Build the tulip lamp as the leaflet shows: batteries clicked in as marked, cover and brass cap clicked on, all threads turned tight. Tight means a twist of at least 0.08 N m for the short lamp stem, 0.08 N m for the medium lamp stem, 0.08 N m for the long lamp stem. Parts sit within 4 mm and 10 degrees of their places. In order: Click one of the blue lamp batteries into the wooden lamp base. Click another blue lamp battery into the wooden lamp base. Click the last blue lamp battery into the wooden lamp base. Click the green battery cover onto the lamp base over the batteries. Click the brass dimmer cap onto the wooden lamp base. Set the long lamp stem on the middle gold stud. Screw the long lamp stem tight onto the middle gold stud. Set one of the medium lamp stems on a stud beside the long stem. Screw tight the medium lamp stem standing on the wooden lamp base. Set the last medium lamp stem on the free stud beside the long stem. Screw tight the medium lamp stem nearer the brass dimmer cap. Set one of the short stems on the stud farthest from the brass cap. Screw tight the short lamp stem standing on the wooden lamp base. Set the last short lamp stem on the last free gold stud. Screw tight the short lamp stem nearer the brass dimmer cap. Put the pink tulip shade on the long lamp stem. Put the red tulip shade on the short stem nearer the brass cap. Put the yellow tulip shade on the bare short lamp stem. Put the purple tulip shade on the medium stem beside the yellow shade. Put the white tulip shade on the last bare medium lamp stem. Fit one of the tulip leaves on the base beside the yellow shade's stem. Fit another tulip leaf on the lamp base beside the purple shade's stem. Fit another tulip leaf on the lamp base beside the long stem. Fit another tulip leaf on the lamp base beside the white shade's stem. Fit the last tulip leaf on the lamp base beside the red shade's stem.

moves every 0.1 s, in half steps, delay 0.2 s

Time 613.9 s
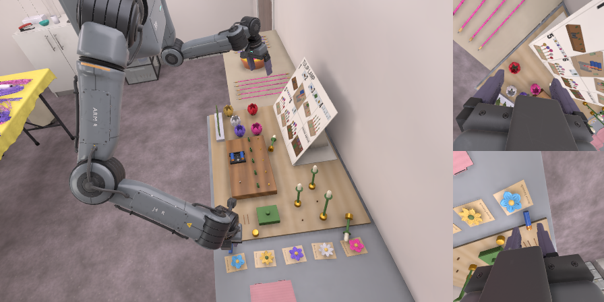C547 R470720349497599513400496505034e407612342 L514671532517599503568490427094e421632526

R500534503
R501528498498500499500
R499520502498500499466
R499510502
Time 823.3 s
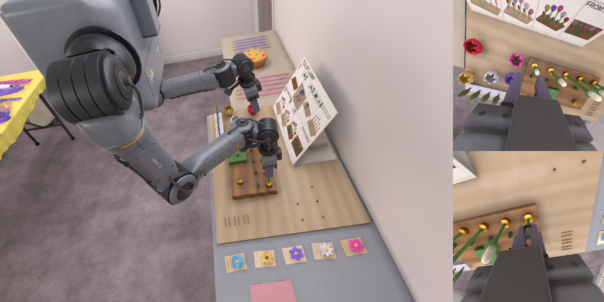C547 R509706408500600500491500400013e443640356 L503684480517598503518500402030e405640465

hold
R500500500500536500500
R500500500500566500500
R502500501500548500500
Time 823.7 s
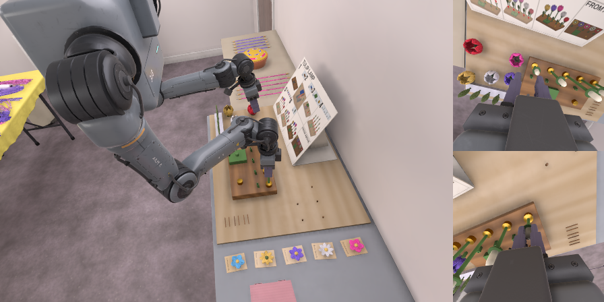C547 R509706408500600500484500401013e443640357 L503684480517598503518500402030e405640465

hold
R500500500500504500500
hold
R500500500500500500517
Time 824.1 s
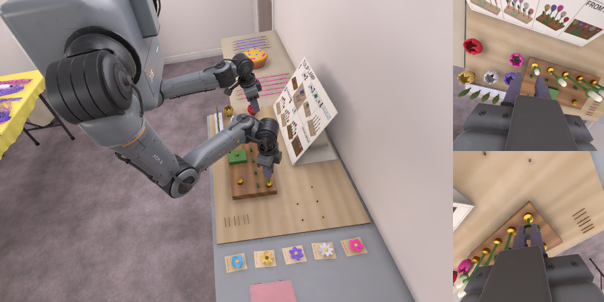C547 R509706408500600500456500410012e443639360 L503684480517598503518500402030e405640465

hold
hold
hold
hold
hold
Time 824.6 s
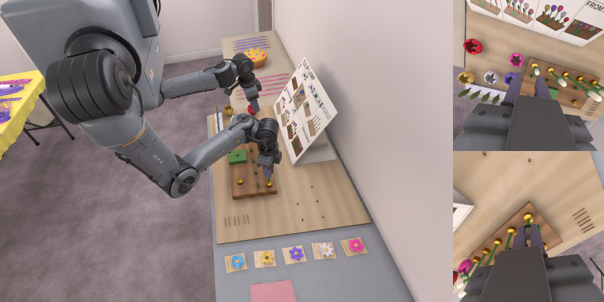C547 R509706408500600500456500410012e443639360 L503684480517598503518500402030e405640465

R500496500
R500478500
R502458501
R503456500
